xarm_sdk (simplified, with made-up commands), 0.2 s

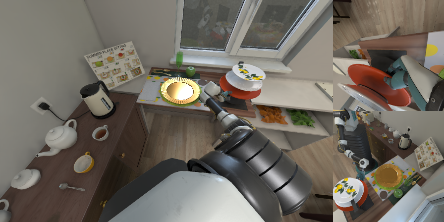R 298 -752 122, -8 -100 -3, -11 3 -99, 0, tips 15 40 123, 21 54 126, 3 54 125, -12 50 121, -28 49 109. Base. Camera 54 -49 681, 51 -33 -79, -54 -84 0
arm.set_servo_cartesian([298.4, -751.5, 121.9, -91.5, -6.3, 175.7])
arm.set_gripper_position(0)
arm.move_thumb(15.4, 39.6, 123.4)
arm.move_index(21.0, 53.5, 126.3)
arm.move_middle(3.3, 53.8, 125.2)
arm.move_ring(-12.3, 50.3, 121.2)
arm.move_little(-27.7, 48.8, 108.7)
base.move(0.0, 0.0, 0.0)

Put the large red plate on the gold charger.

arm.set_servo_cartesian([298.9, -751.3, 127.7, -88.4, -6.9, 175.4])
arm.move_thumb(21.3, 78.1, 100.6)
arm.move_index(18.8, 27.3, 113.1)
arm.move_middle(4.7, 41.9, 119.2)
arm.move_ring(-11.8, 44.2, 118.2)
arm.move_little(-27.8, 48.9, 108.7)
base.move(-0.1, 0.0, 0.0)
